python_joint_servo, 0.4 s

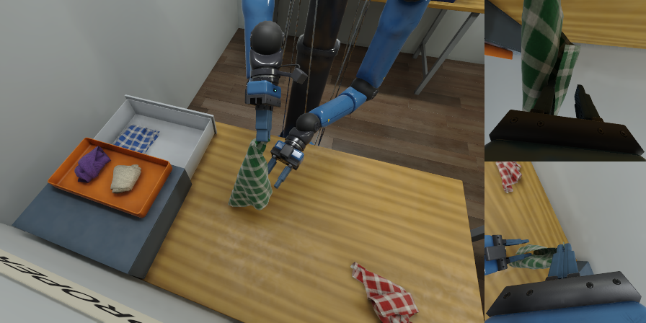R joints -22 24 133 -4 -106 117, 559 -36 429, 73 22 -64, 68 -23 69, 2. L joints -30 -6 109 -25 -33 26, 556 -5 217, 92 -27 -29, 29 96 0, 40. Torso joints 750. Base. Camera 909 60 885, -49 -22 -84, -35 94 -4
right.servo_j([-0.389, 0.413, 2.313, -0.073, -1.854, 2.045])
right.gripper.move(0.002)
left.servo_j([-0.532, -0.111, 1.902, -0.442, -0.568, 0.450])
left.gripper.move(0.040)
torso.move(0.750)
base.move(0.000, 0.000, 0.000)

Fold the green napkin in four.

right.gripper.move(0.003)
left.servo_j([-0.582, -0.131, 1.809, -0.723, -0.556, 0.763])
left.gripper.move(0.039)
base.move(0.000, 0.000, 0.001)
